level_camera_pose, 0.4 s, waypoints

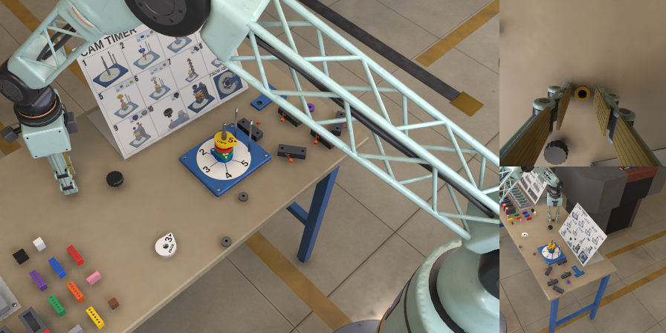R -393 1034 714, 0 100 0, -32 0 95, 40. Camera 1860, 4 80 59, 100 -5 0
R402758428500600500468500595040

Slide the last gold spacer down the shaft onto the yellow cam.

R402758428500600500467500595016
